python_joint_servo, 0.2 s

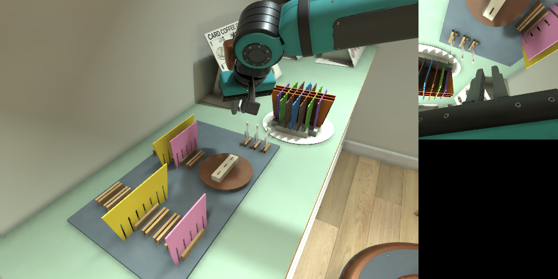R joints 3 -7 110 -28 62 65, 636 -122 164, 26 -43 -86, 85 53 0, 14. Camera 502 420 462, 31 -76 -57, -94 -34 -5
arm.servo_j([0.051, -0.125, 1.917, -0.487, 1.082, 1.139])
arm.gripper.move(0.014)

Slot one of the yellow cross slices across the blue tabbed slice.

arm.servo_j([-0.089, -0.024, 1.816, -0.537, 1.254, 1.464])
